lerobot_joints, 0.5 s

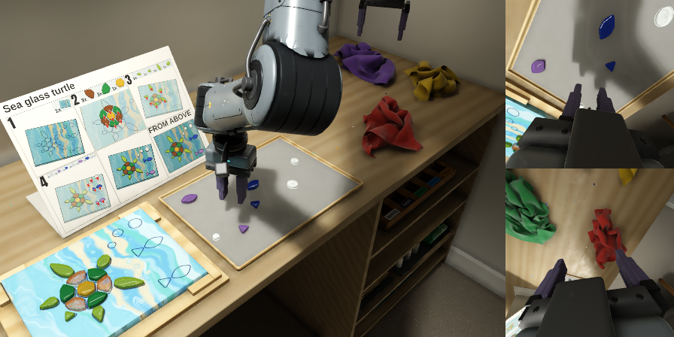R joints -50 -1 4 142 49 -92 17, 130 -320 255, 0 0 -100, -94 -34 0, 94. L joints -30 35 -21 105 -34 -59 -4, 168 260 64, 0 0 -100, -95 -32 0, 32. Torso joints 761. Base. Camera -329 829 708, 49 -63 -61, -79 -61 -1
{"right_j1.pos": -50.3, "right_j2.pos": -1.4, "right_j3.pos": 3.6, "right_j4.pos": 141.9, "right_j5.pos": 49.4, "right_j6.pos": -92.4, "right_j7.pos": 17.3, "right_grip.pos": 100, "left_j1.pos": -29.6, "left_j2.pos": 34.8, "left_j3.pos": -21.2, "left_j4.pos": 105.2, "left_j5.pos": -33.8, "left_j6.pos": -59.0, "left_j7.pos": -4.3, "left_grip.pos": 34, "t1.pos": 761.1, "forward.pos": 0.0, "left.pos": 0.0, "turn_left.pos": 0.0}

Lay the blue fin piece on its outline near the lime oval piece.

{"right_j1.pos": -50.3, "right_j2.pos": -1.4, "right_j3.pos": 3.6, "right_j4.pos": 141.9, "right_j5.pos": 49.4, "right_j6.pos": -92.4, "right_j7.pos": 17.2, "right_grip.pos": 100, "left_j1.pos": -26.3, "left_j2.pos": 33.2, "left_j3.pos": -33.7, "left_j4.pos": 102.7, "left_j5.pos": -19.8, "left_j6.pos": -60.9, "left_j7.pos": -9.4, "left_grip.pos": 34, "t1.pos": 761.1, "forward.pos": 0.1, "left.pos": -0.1, "turn_left.pos": 0.0}
